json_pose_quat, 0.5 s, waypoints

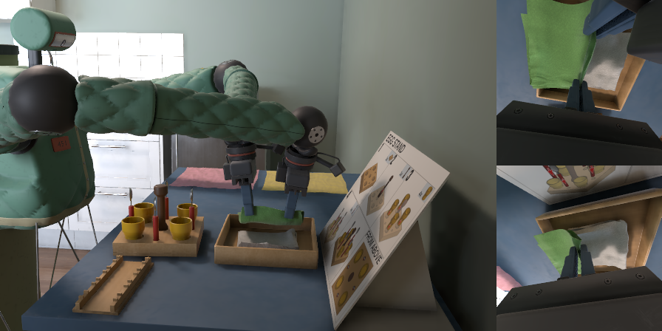R 867 -243 82, -16 20 -97, 12 -97 -22, 8. L 775 -253 81, 15 0 -99, 13 -99 2, 3. Base. Camera 994 -1276 419, -21 95 -22, 98 22 2
{"right": {"position": [0.867, -0.243, 0.082], "rotation": [0.107, -0.989, -0.068, 0.076], "gripper": 0.008}, "left": {"position": [0.775, -0.253, 0.081], "rotation": [0.007, 0.995, 0.065, 0.074], "gripper": 0.003}, "base": [0.000, 0.000, 0.000]}

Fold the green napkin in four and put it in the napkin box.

{"right": {"position": [0.871, -0.280, 0.056], "rotation": [0.150, -0.983, -0.071, 0.076], "gripper": 0.006}, "left": {"position": [0.779, -0.288, 0.055], "rotation": [-0.021, 0.995, 0.063, 0.073], "gripper": 0.000}}
